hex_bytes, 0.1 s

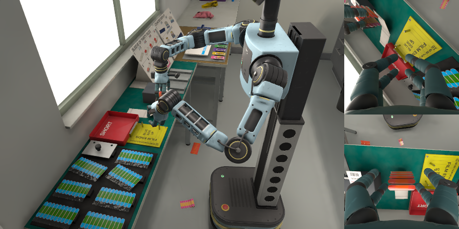R -70 732 1150, 2 100 0, -18 0 -98, 92, tips 18 -54 131, 19 54 132, -19 39 132, -19 -39 132. L -109 727 946, -37 77 53, 25 63 -74, 13, tips 19 15 131, 19 -15 131, -19 -15 131, -19 15 131. Base. Camera 1675, -2 60 80, 100 3 0

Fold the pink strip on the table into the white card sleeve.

7FE7F47FE8008008002CD8008008008008008008008008008008008008057F2807800800800E12800800800800800800800800800800800800800800800
